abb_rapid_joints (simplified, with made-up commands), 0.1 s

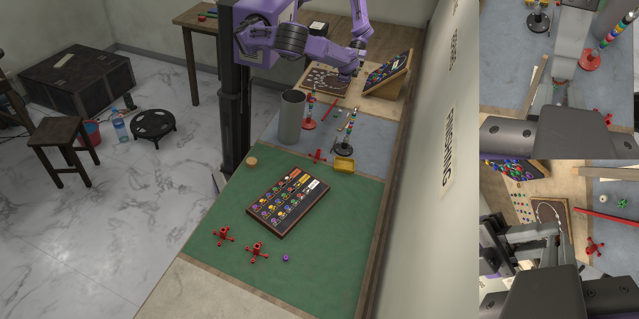R joints 120 40 47 118 -27 -28 38, 430 -11 211, 0 71 -71, 0 -71 -71, 5. L joints 109 46 57 118 -43 -34 -39, 430 15 198, 0 -71 -71, -100 0 0, 20. Torso joints 801. Base. Camera 546 -1312 930, -31 64 -70, 90 43 -1
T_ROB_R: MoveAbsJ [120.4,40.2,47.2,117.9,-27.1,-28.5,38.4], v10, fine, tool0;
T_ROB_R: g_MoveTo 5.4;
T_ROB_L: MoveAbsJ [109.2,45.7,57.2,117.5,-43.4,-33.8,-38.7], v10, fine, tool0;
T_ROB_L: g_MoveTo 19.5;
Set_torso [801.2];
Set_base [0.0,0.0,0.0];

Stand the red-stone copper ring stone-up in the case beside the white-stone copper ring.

T_ROB_R: g_MoveTo 0.4;
T_ROB_L: MoveAbsJ [109.2,45.8,57.2,117.5,-43.3,-33.9,-38.8], v10, fine, tool0;
T_ROB_L: g_MoveTo 37.5;
